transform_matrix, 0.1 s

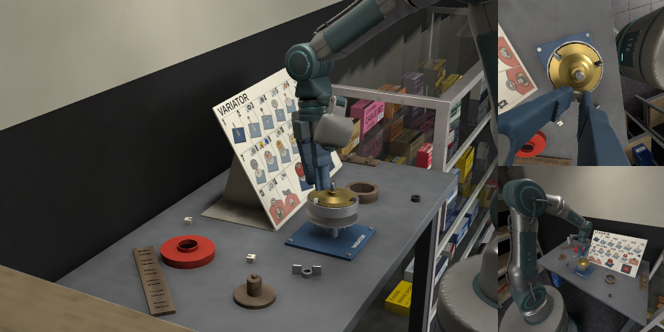R 434 89 140, -20 6 -98, -93 29 21, 14. Base. Camera -420 1112 719, 67 -64 -38, -70 -72 -1
matrix: -0.296 -0.934 -0.199 0.434 -0.955 0.291 0.056 0.089 0.005 0.206 -0.978 0.140; gripper: 0.014
base: 0.000 0.000 0.000

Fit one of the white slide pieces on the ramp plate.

matrix: -0.211 -0.957 -0.198 0.435 -0.977 0.207 0.044 0.098 -0.001 0.203 -0.979 0.130; gripper: 0.000
